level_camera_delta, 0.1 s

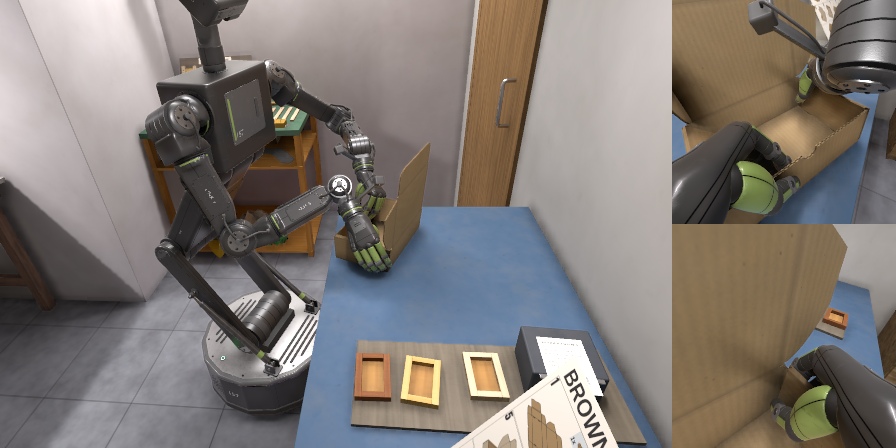R 86 666 851, 45 89 -10, 6 -14 -99, 9, tips 19 43 121, 21 68 125, 5 66 123, -12 67 122, -27 69 109. L 34 648 1042, -34 86 -37, -67 5 74, 0, tips 20 -41 123, 23 -54 126, 4 -48 123, -12 -44 120, -26 -50 109. Base. Camera 694, -3 54 84, 100 6 0

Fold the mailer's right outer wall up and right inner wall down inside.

R495502498497509506491t501527485i499476491m500495499r500498500l500497500 L499514504503500501500t501464479i496524488m501508496r500502499l499500500 B500500500
